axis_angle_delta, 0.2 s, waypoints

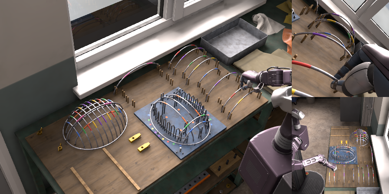R 492 -212 108, 18 4 -98, 97 15 18, 0, tips 12 33 104, 14 46 106, 6 37 59, -8 34 53, -17 33 48. Base. Camera -387 679 1269, 62 -29 -73, -40 -92 3

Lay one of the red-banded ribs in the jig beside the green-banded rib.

position: 0.0 0.0 0.8; thumb: 0.1 0.7 -0.2; index: 0.1 -0.7 -0.2; middle: 0.0 0.0 -0.2; ring: 0.0 0.0 -0.2; little: 0.0 0.0 -0.2
base: 0.0 0.0 0.0
